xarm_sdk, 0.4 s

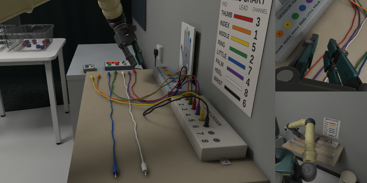R 871 16 896, 13 -57 -81, -97 8 -21, 23. Base. Camera 242 -920 1219, 52 76 -38, 83 -56 0
arm.set_servo_cartesian([871.2, 16.2, 896.3, -165.4, -33.2, -103.0])
arm.set_gripper_position(178)
base.move(0.0, 0.0, 0.0)

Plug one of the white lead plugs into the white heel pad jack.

arm.set_servo_cartesian([869.9, 72.8, 892.7, -171.1, -18.1, -108.6])
